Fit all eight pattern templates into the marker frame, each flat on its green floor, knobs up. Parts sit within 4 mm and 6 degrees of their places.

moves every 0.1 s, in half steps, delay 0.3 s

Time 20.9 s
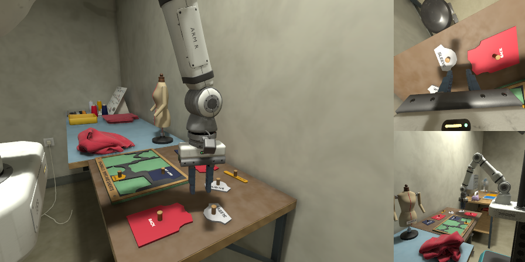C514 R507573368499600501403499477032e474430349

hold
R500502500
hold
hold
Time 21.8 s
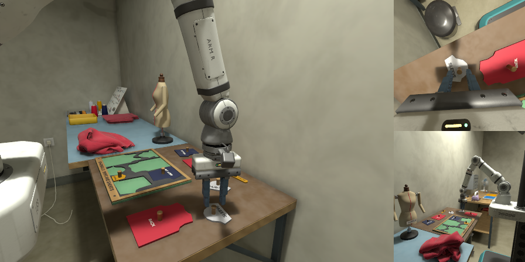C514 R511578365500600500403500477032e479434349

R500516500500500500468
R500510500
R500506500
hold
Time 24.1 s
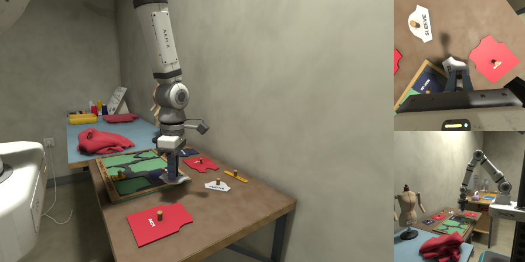C514 R479570388500600500496500400012e455424365

R412498561500400500500
R412500561500400500500
R412500561500400500500
R411500559500400502500
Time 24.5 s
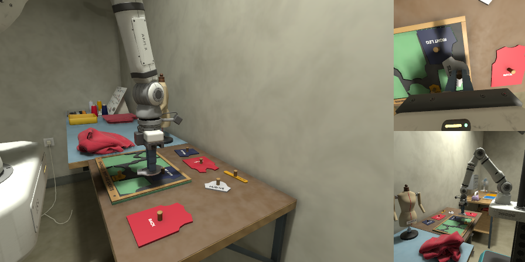C514 R460569400500600500563500423012e442424373

R413500559500402502500
R419502556500408500500
R431508547502424500500
R447518534500442502500
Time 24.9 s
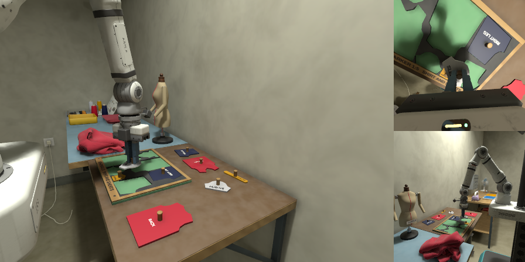C514 R442570413500600500599500484012e430425380

R469532520500464502500
R486538511500482500500
R495530505500492500500
R498518502
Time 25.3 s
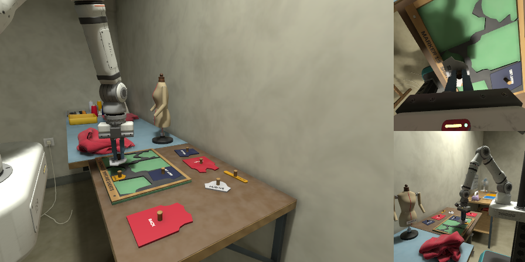C514 R429572422500600500594500534012e423429386

hold
R502502498
hold
hold
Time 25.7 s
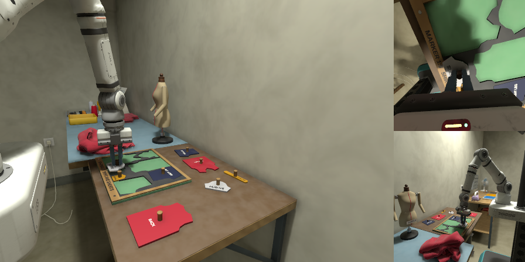C514 R428578423500600500592500540012e423433389

R500504500
R502508498500502500500
R502510498
R500508500
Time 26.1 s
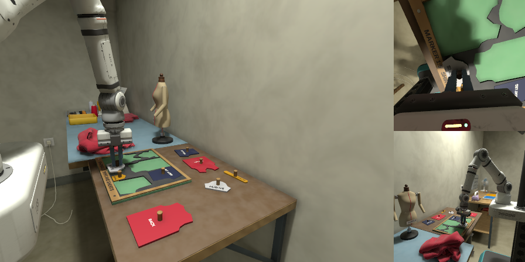C514 R428578423500600500592500539012e423433390

R500508500
R500506500
R500506500
R500506500
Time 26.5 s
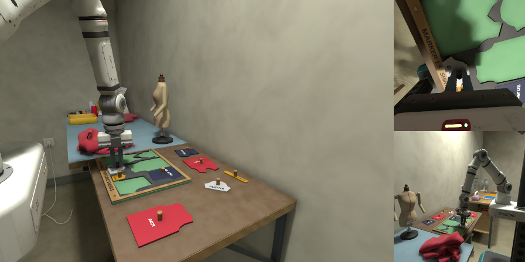C514 R428580423500600500592500539012e423435391

hold
hold
hold
R500500500500500500512
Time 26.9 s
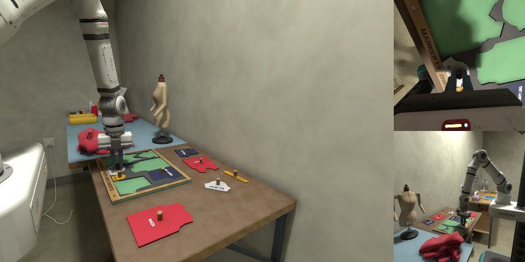C514 R428581423500600500592500539012e423435391

hold
hold
hold
hold
hold
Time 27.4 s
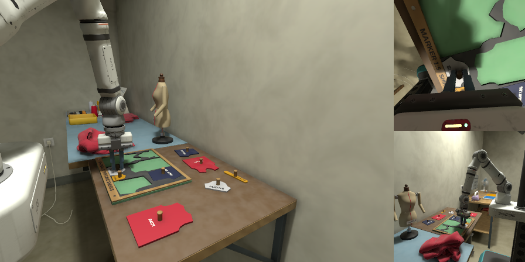C514 R428582423500600500592500539024e423435392

R500492500
R502480498500500500508
R506460491
R516448477
R538454452
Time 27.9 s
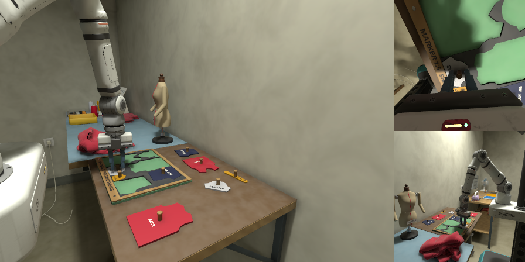C514 R428580422500600500592500539024e423434390

R558468426
R576484405
R584496391
R588500384
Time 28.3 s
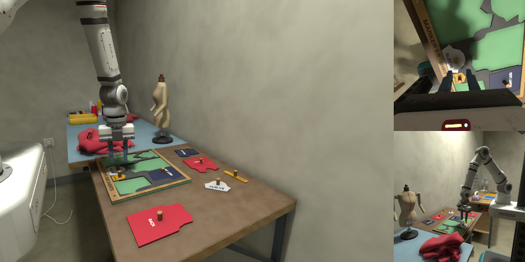C514 R435571413499600500592500539032e428425381

R590500384
R592500383
R592502383
R589506386500500498500
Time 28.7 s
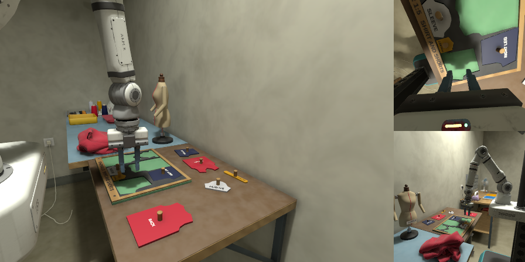C514 R453570390499600500592501539032e442422370

R584514393
R568524414
R550532438
R528528464
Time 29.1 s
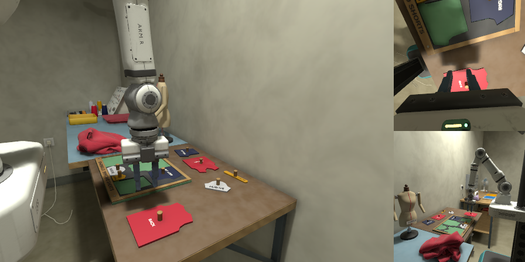C514 R471571367499600501592500539032e459421356

R511518484
R503508495
hold
hold
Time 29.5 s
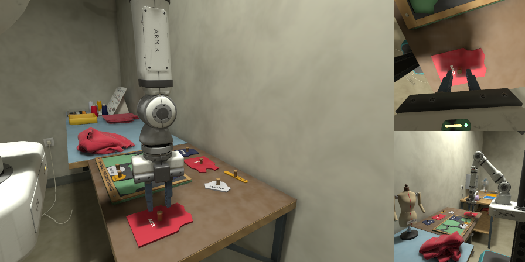C514 R478577358500600500592500539032e468426351

hold
R500506500
R500512500
R500520500
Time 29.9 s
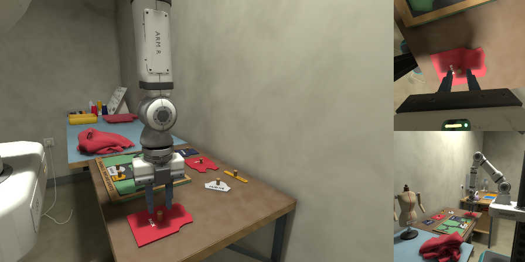C514 R478577358500600500592500539032e469426351

R500524502
R500522502
R498518500500500500468
R498510498
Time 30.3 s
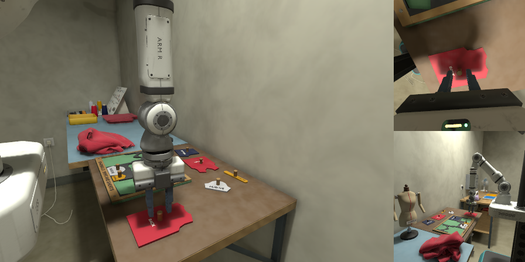C514 R478581358500600500592500539032e471430353

R500506498
R500502500
hold
hold
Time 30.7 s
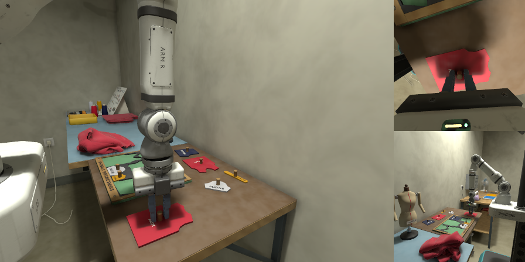C514 R478583358500600500592500539013e473432355

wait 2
R499492504500504500500
R498482509500510500500
R494466521500524500500
R490454532500538500500
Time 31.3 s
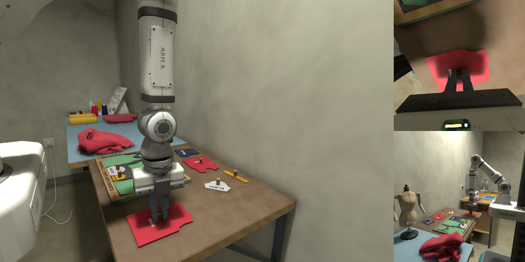C514 R478582359500600500593500537012e473432355

R484448548500554500500
R478452567500576500500
R475462584500594500500
R472480593500606502500
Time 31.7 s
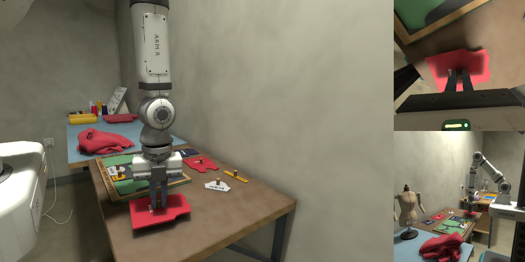C514 R476575365500600500599500513012e464424355

R471492595502608502500
R471498595502608502500
R470500593502608500500
R470500593500610500500
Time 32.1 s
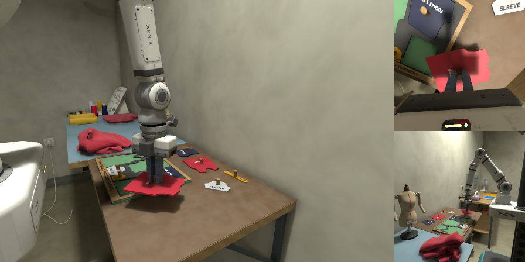C514 R471569383500600500583500445012e453422363

R471500595502610502500
R470500593502608502500
R470500593502608502500
R470500593500608500500
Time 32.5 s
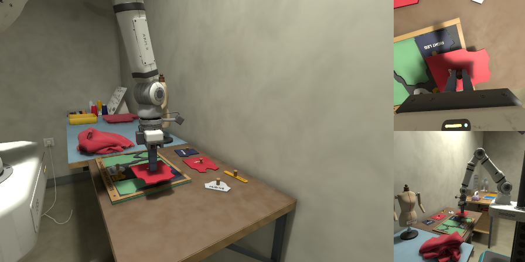C514 R464570405500600500511500401012e446425372

R470504591500608500500
R472512589502604500500
R476522578502592500500
R481534561502572502500
